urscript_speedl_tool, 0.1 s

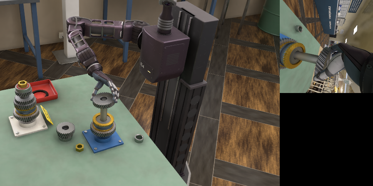R -70 776 1032, -6 61 -79, 98 -10 -15, 81, tips 16 -9 103, 19 89 104, 4 89 105, -10 86 102, -24 85 87. Base. Camera 992, 6 58 81, 100 -10 0

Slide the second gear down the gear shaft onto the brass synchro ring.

speedl(in_tool([0.003, -0.002, 0.001, 0.19, -0.28, -0.23]), a=5)
rq_move(33)
set_thumb([0.000, 0.000, 0.000])
set_index([0.000, 0.000, 0.000])
set_middle([0.000, 0.000, 0.000])
set_ring([0.000, 0.000, 0.000])
set_little([0.000, 0.000, 0.000])
set_base([0.000, 0.000, 0.00])
